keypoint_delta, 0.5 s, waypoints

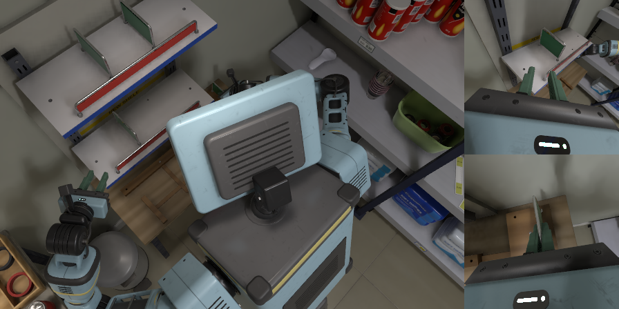R 40 1350 823, -44 78 45, 71 -1 71, 4. L -304 985 328, 9 45 89, 99 1 -11, 28. Base. Camera 1417, 6 92 38, 100 -6 0

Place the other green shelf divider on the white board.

R498309476502500502496501496 L500500500 B500500500
